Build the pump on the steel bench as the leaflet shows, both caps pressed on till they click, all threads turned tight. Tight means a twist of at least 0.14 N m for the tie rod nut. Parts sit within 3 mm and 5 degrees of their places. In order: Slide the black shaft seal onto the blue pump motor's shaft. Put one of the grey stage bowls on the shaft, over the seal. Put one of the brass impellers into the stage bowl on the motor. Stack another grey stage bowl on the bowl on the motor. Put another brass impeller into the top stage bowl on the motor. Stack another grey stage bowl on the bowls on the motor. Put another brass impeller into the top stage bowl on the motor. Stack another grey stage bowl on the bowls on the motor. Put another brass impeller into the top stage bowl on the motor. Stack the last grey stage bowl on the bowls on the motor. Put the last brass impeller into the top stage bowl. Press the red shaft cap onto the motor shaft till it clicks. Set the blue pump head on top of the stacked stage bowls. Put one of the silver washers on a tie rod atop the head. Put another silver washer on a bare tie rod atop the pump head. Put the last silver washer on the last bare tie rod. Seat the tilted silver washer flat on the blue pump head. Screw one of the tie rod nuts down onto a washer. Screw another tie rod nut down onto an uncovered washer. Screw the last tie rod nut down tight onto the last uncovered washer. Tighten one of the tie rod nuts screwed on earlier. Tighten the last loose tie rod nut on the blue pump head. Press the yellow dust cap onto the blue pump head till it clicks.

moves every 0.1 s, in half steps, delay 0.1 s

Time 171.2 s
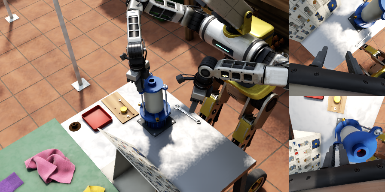C546 R472793543500600499561501579012e474726614 L525780501475597507526500597050e605720471

R500500502500602498500
R500500502502564500500
R500500502502524500500
hold
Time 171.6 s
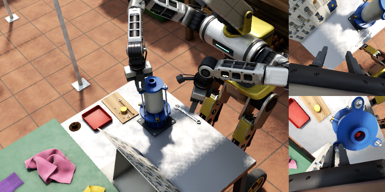C546 R472793543500600500597500523012e477722613 L525779501475597507526500597050e605720471

hold
R500500502500498500510
R500500502500498500506
hold
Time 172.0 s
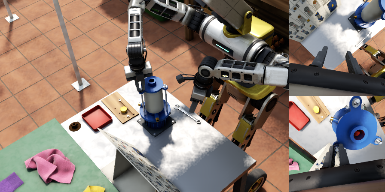C546 R472793543500600500598500521015e477721613 L525779501475597507526500597050e605720471

hold
R500500498500492500500
R500500498500456500500
R500500500500416500500
